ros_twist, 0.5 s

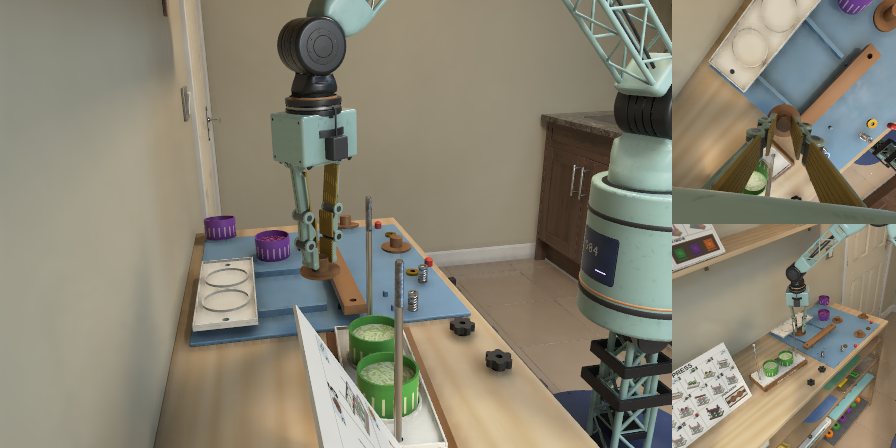R 839 222 138, 0 -1 -100, -83 -56 1, 28. Camera 957 1107 486, -16 -93 -32, -98 17 -3

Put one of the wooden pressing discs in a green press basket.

twist: {linear: {x: 0.009, y: 0.233, z: 0.020}, angular: {x: 0.00, y: 0.00, z: 0.00}}
gripper: {position: 0.020}
